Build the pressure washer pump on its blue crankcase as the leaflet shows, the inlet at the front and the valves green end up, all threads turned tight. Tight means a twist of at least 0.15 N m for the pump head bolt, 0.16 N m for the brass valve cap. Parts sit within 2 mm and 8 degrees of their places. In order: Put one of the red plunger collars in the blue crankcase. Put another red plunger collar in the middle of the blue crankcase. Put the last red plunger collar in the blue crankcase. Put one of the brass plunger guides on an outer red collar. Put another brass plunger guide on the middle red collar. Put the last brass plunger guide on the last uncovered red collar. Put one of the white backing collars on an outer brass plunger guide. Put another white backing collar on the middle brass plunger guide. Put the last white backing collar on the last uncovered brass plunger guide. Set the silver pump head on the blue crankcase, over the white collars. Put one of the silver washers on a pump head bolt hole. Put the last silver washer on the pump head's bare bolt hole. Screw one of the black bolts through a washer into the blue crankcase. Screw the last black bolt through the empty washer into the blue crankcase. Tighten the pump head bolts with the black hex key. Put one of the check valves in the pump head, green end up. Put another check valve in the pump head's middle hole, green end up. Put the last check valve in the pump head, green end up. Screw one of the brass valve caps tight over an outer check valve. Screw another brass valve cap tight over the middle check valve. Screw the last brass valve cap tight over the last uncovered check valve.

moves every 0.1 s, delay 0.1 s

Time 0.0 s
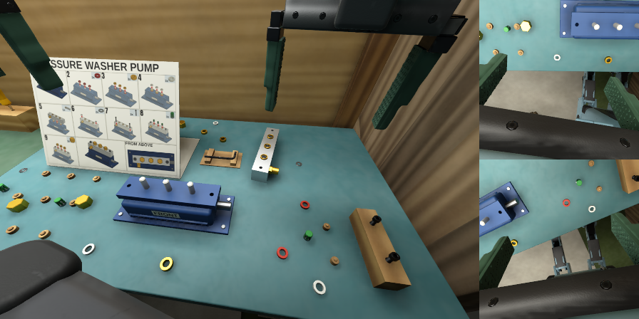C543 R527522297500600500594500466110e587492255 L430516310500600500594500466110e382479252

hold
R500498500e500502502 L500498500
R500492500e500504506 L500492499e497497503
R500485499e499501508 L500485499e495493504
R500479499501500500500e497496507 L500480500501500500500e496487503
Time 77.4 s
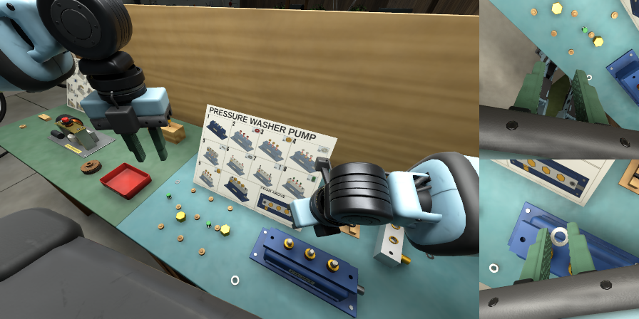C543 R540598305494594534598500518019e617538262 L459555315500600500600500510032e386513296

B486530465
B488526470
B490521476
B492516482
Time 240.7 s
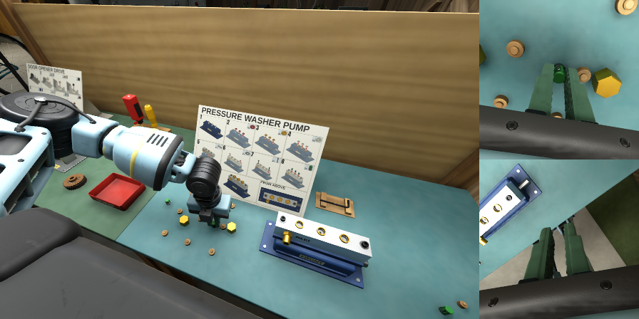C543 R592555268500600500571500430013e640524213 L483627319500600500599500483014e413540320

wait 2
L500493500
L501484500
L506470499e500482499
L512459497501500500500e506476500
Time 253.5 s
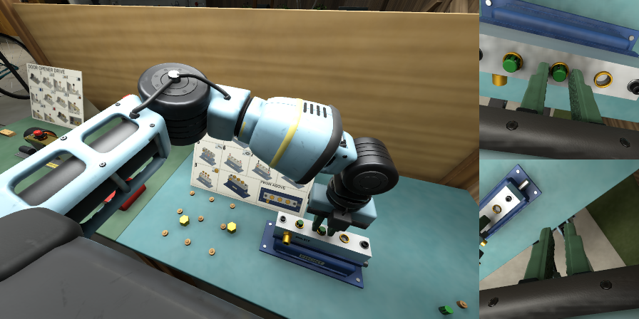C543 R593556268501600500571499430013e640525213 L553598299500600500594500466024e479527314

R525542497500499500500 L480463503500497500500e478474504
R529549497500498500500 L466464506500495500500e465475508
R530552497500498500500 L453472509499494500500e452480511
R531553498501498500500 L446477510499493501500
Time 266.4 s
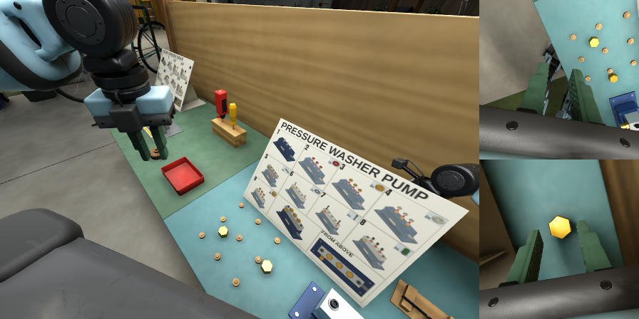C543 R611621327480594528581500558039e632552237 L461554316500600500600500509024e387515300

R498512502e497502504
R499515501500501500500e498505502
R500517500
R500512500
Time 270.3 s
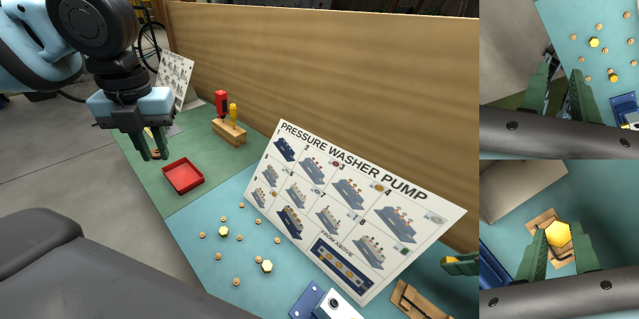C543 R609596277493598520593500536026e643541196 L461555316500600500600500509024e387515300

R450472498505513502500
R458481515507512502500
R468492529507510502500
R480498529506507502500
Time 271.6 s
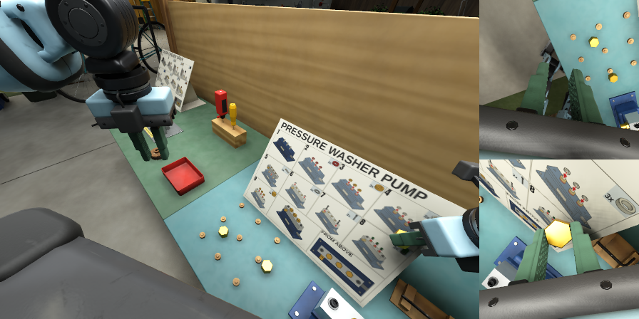C543 R582583286497594534600501509026e640536215 L461555316500600500600500509024e386515299

B476524481
B471529478
B468532476
B468533475
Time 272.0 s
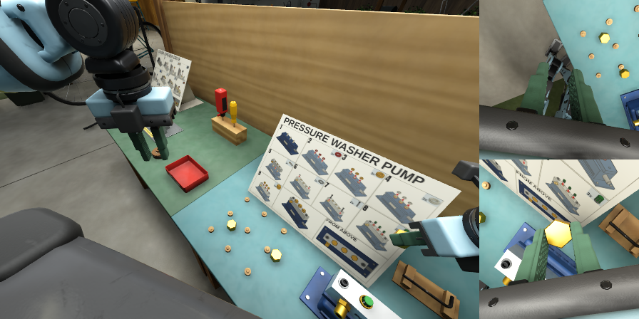C543 R582583286497594534600500509026e641536216 L461555316500600500600500509024e387515300

B469532476
B471529478
B476525481
B482519485
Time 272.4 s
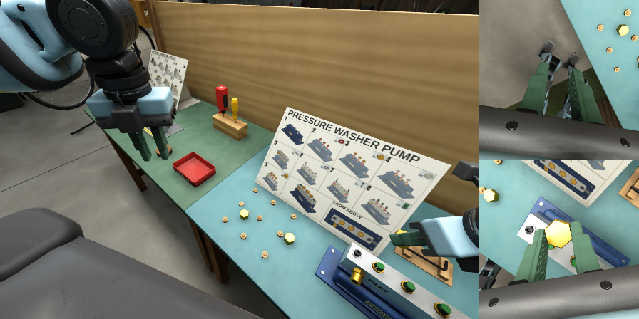C543 R582583286497594534600500509026e641536216 L461555316500600500600500509024e388515300

B489511491
R502501502 B495504496
hold
hold
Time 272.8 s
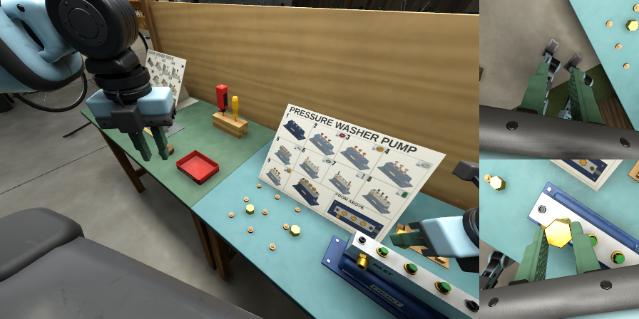C543 R582583286497594534600500509026e642536216 L461555316500600500600500509024e388515300

hold
hold
hold
hold
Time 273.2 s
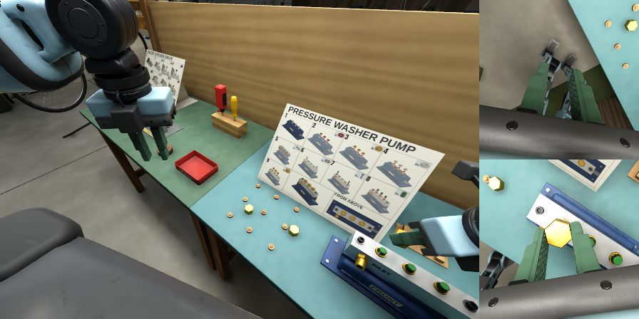C543 R582583286497594534600500509026e641536216 L461555316500600500600500509024e387515300

hold
R500508501
R500517501
R500520501
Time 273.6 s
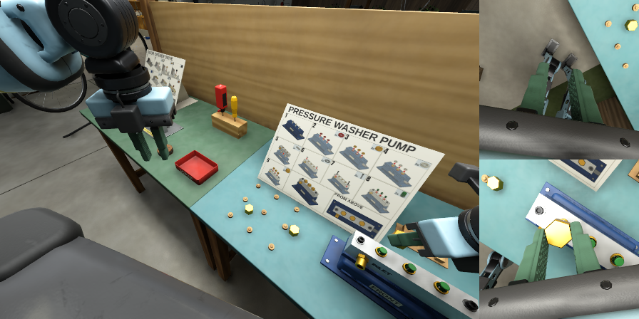C543 R582586287497594534600500509026e641537216 L461555316500600500600500509024e387515300

R501519501
R501512501
R500503500
hold
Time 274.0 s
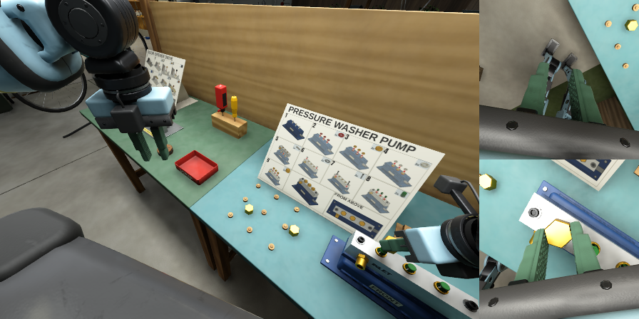C543 R582592287497594534600500509026e641540216 L461555316500600500600500509024e387515300

hold
R500505501
R500510502
R500512501
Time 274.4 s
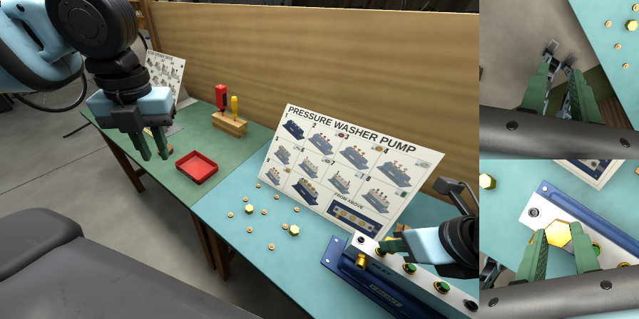C543 R582594287497594534600500509026e641541216 L461555316500600500600500509024e387515300

R500511500
R499509500
R500507500
R500505500
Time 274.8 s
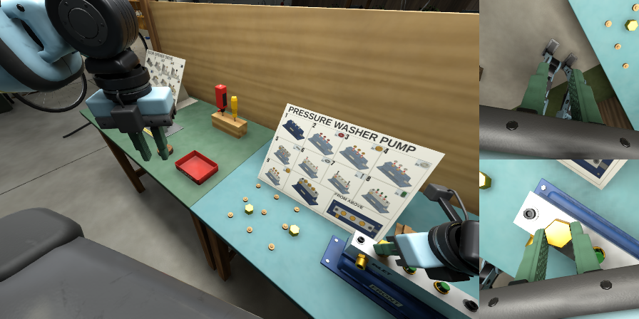C543 R582598287497594534600500509026e641543217 L461555316500600500600500509024e387515300

R500504500
hold
hold
R500503502501507500500
R501503502501515500500
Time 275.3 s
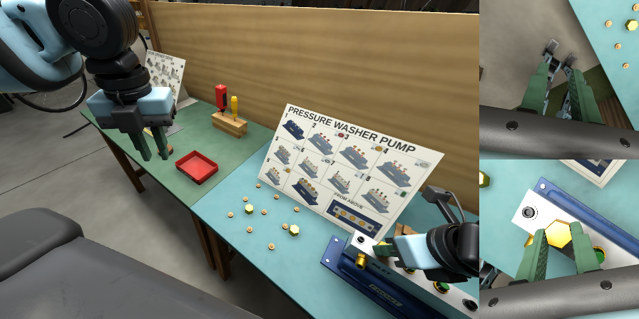C543 R582599287497594534600500509026e641543217 L461555316500600500600500509024e387515300

R501503502500518500500e497499512
R501503502500519500500
R501503502501519500500
R501503502500519500500
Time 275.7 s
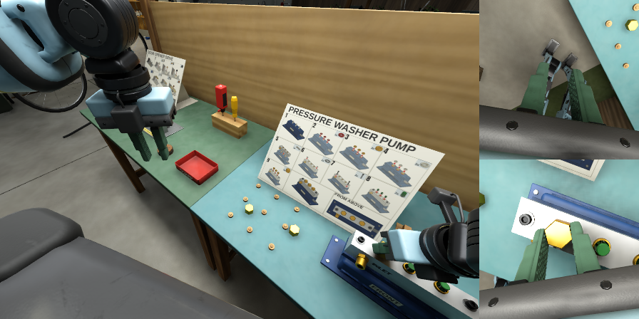C543 R582599287506594534599500484026e640543221 L461555316500600500600500509024e387515300

R501503502500518500500
R501503502501518500500
R501503502500519500500
R502503502500517500517
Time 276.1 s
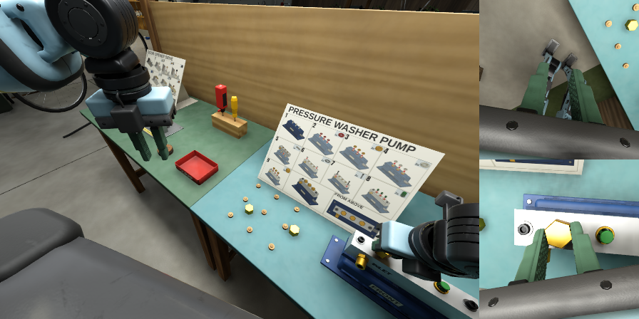C543 R582599287514594531592500461026e638544227 L461555316500600500600500509024e387515300

R502503502501510500500
R501503501500504500500
hold
R500499500499500501500
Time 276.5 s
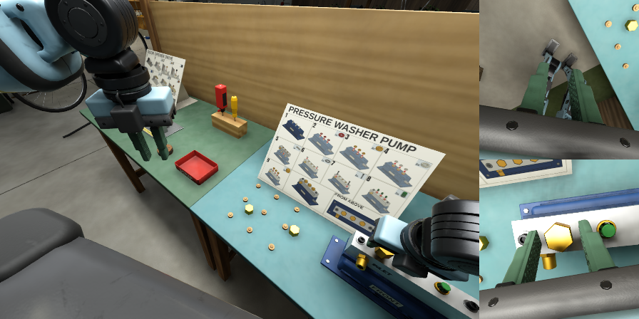C543 R582600287520594528582500443043e636545230 L461555316500600500600500509024e387515300

R500500500495500504500
R500500500490500507500e500494500
R500500500488500508500
R500499500488500509500
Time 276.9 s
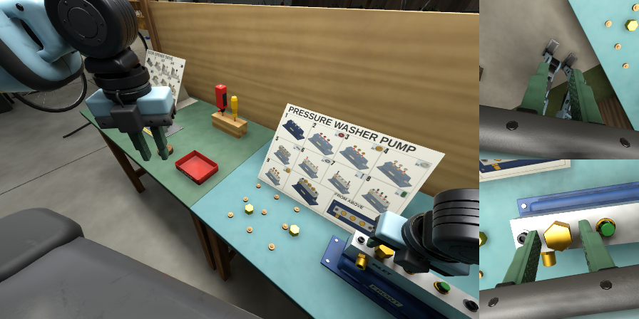C543 R583600287516596523582500443043e637544230 L461554316500600500600500509024e387515300

R499500499487500509500
R499499499488500508500
R499500499493500505500
hold
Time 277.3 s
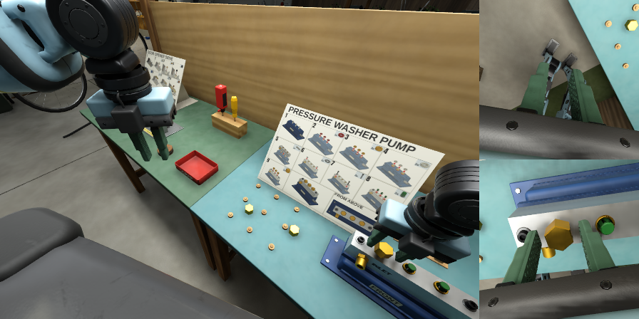C543 R582600287501600502582500443043e636544231 L461555316500600500600500509024e387515300

hold
hold
R500501500500478500500
R500501500500457500500
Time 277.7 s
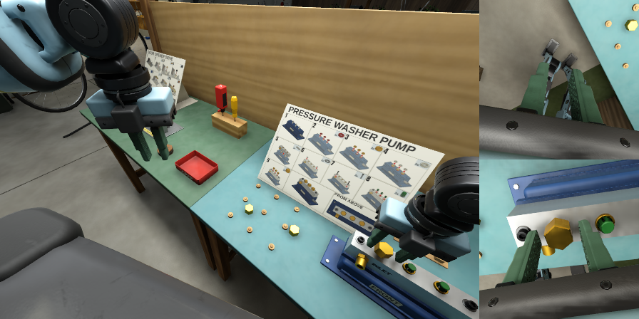C543 R582600287500600500585500447043e636544232 L461555316500600500600500509024e387515300

R500500500500451499500e500497501
R500499500500450499500
R500500500500449500500
R500500500500450500500
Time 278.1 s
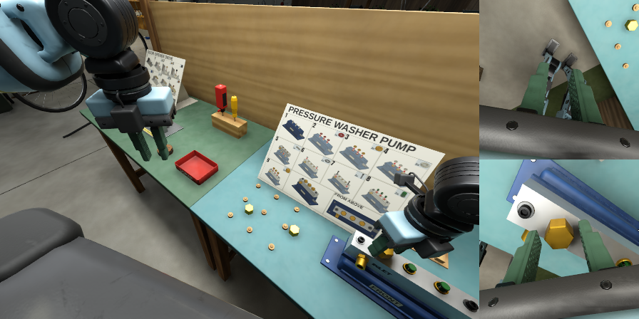C543 R582600287500600500599500510043e636543232 L461555316500600500600500509024e387515300

R500500500500450500500e500497500
R500500500500450500500
R500500500500450500500
R500500500500450500500
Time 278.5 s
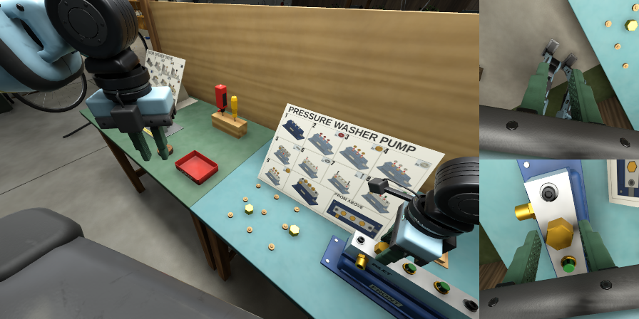C543 R582600287500600500557500582043e636543231 L461555316500600500600500509024e387515300

R500500500500450499500e500497501
R500501500500450499500
R499500500500450500500
R500500499500450500500
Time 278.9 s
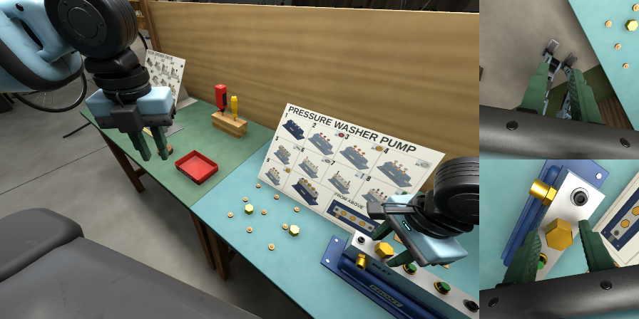C543 R582600287500600500484500599043e636543232 L461554316500600500600500509024e387515300

R500500499500449500500e500497499
R500500500500450500500
R500500501500450500500
R500501500500450500500
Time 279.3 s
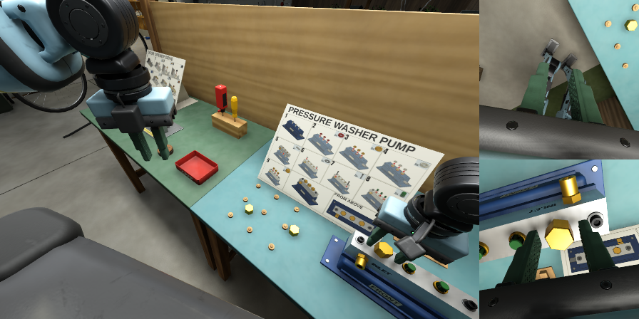C543 R582600287500600500420500560043e636543232 L461555316500600500600500509024e387515300

R500499500500450500500e500498501
R500500500500450500500
R500500500500450500500
R500500500500453500500e500498500
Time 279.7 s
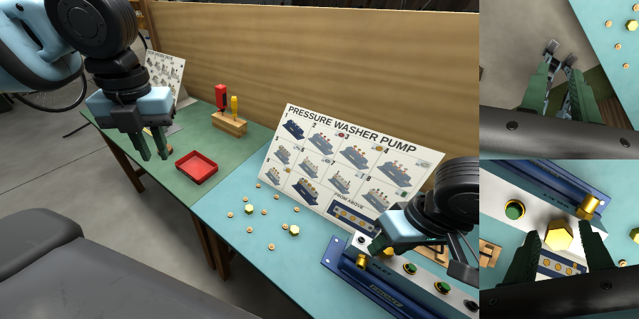C543 R582600286500600500400500497043e636542232 L461555316500600500600500509024e387515300

R500500500500471500500
R500500500
hold
R500500500500500500471
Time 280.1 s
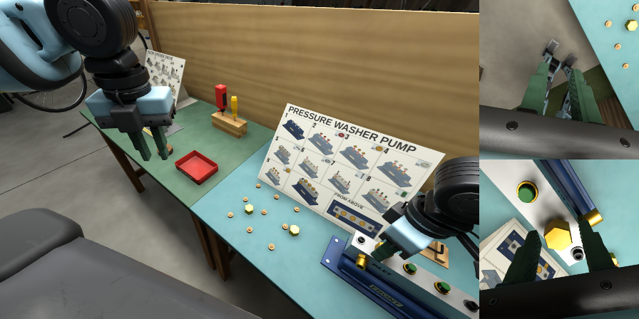C543 R582600286500600500412500453043e636542232 L461554316500600500600500509024e387515300

hold
hold
hold
R499500499500504500500
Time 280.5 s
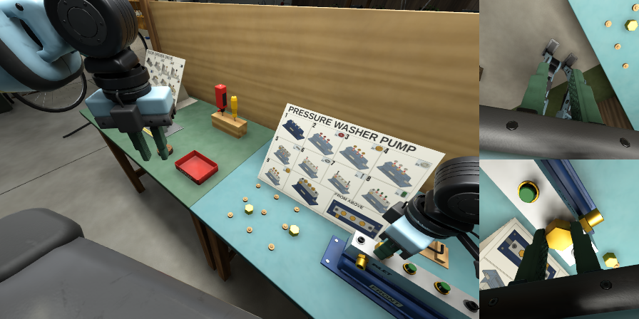C543 R582600286500600500412500453026e636542232 L461554316500600500600500509024e387515300

R499500500500523500500
R499500500500543500500
R499500500501551500500e500500499
R499500500500553500500
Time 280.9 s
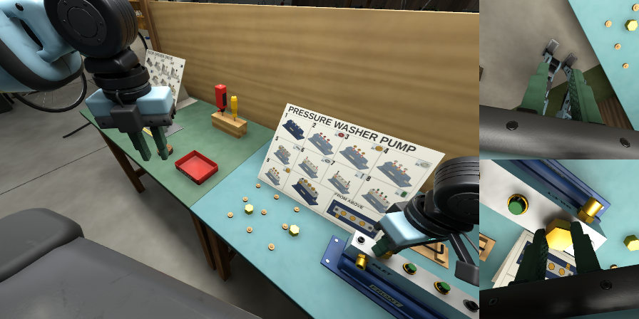C543 R582600287500600500400500495026e636542232 L461554316500600500600500509024e387515300

R499500500500553500500
R499500500501553500500e501500499
R500500499500553500500
R500500499500553500500
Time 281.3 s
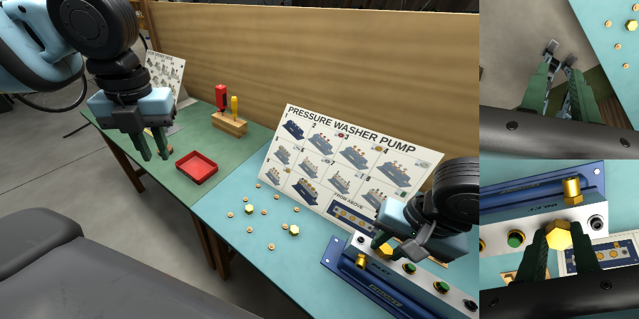C543 R582600287500600500428500569026e636543232 L461555316500600500600500509024e387515300

R500500499500553500500e500500500
R500500499500553500500
R500500499500553500500
R500500499500552500500e500500499
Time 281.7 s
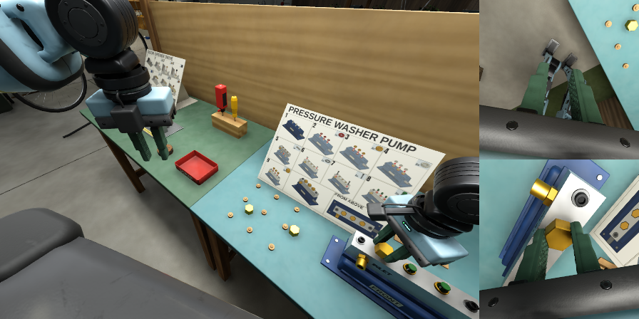C543 R582600286500600500501500600026e636543231 L461555316500600500600500509024e387515300

R500500499500552500500
R500500499500553500500
R500500499500553500500e501500499
R500500499500553500500
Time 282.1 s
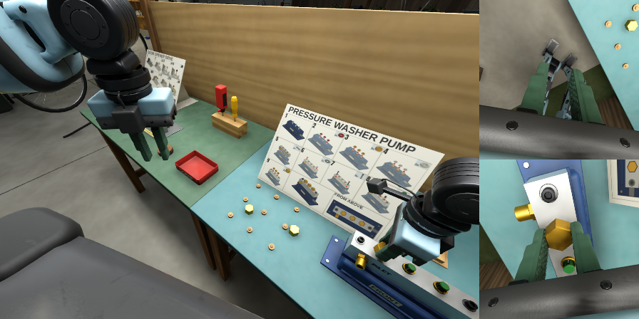C543 R582600287500600500573500569026e636544232 L461555316500600500600500509024e387515300

R500500499500553500500
R500500499500553500500
R500500499500553500500e501499499
R499500499500553500500
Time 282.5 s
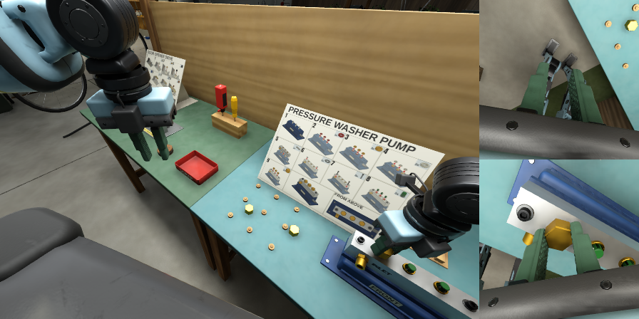C543 R582600287500600500600500505026e636544232 L461555316500600500600500509024e387515300

R499500499500553500500
R499500499500553500500
R499500499500553500500e500499500
R499500499500553500500
